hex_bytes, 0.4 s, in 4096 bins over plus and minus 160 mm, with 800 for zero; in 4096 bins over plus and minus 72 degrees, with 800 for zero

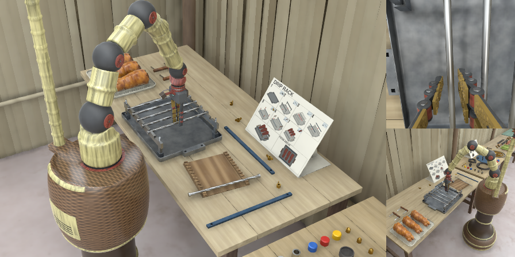R -71 1361 1960, -1 100 -2, -51 1 86, 27. Base. Camera 1462, 0 58 81, 100 0 0

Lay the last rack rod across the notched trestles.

7FF7BC767800800800CC2800800800
